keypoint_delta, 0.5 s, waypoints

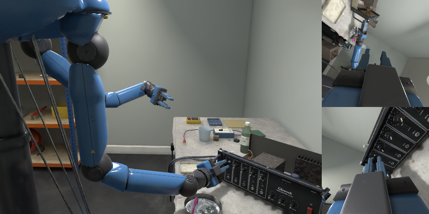R 253 530 955, 72 2 69, 41 79 -45, 13. L 38 355 1269, 53 17 -83, 34 -94 3, 34. Base. Camera 1393, 0 28 96, 100 0 0

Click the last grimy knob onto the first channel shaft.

R497504504509504489499484501 L500500500 B500500500
